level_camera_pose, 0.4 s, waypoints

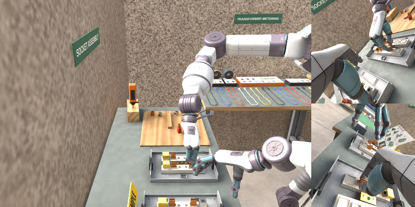R 146 687 905, -2 100 -5, -14 -6 -99, 0, tips 18 45 153, 24 70 154, 9 56 79. L 203 620 708, -31 95 6, 80 30 -52, 119, tips 22 14 152, 30 -130 154, 6 -130 154. Base. Camera 1592, -1 41 91, 100 1 0
R536672476498600495486494401000t500500500i500500500m500500500 L551655427469595506580530448119t500500500i500500500m500500500 B500500500

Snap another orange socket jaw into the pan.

R536666477498600495485494401000t500497500i499503500m500500501
